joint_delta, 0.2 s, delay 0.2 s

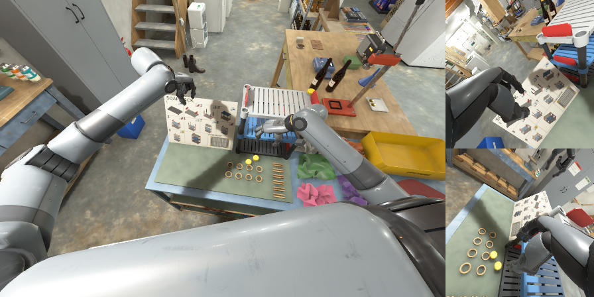R joints -6 51 -8 121 66 -65 -30, 461 -270 288, 0 -1 -100, 59 81 0, 57, tips 17 10 123, 27 83 125, 6 84 125, -13 40 66. L joints 51 39 -48 96 51 -65 20, 651 49 413, 2 1 -100, -80 60 -1, 19, tips 17 -22 124, 26 -71 125, 6 -44 75, -13 -40 66. Torso joints 917. Base. Head -10 59. Camera 117 -11 856, 51 -9 -86, -17 -99 0

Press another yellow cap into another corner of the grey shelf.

R560438391378458560437501t500500500i500500500m500500500r500500500 L500500500500501500500501t500500500i500500500m500500500r500500500 B500500500 E501500
